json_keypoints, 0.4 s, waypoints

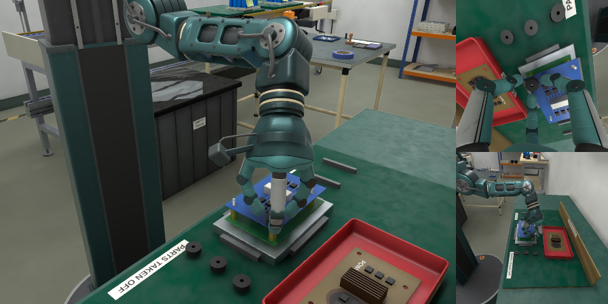R 497 71 86, -1 0 -100, -78 62 1, 36, tips 0 -27 152, 23 13 152, -23 13 152. Base. Camera 849 -243 428, -75 49 -46, 55 84 0
{"arm": {"points": [497.5, 70.2, 205.7, 518.9, 53.3, 85.5, 474.6, 88.2, 85.9], "thumb": [0.0, -26.7, 152.2], "index": [22.5, 13.0, 151.9], "middle": [-23.1, 13.3, 152.2]}, "base": [0.0, 0.0, 0.000]}

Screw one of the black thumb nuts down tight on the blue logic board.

{"arm": {"points": [496.7, 69.8, 203.6, 519.1, 68.9, 83.6, 474.2, 71.9, 83.7], "thumb": [0.0, -19.9, 152.2], "index": [17.7, 9.9, 152.0], "middle": [-16.8, 10.0, 152.3]}}
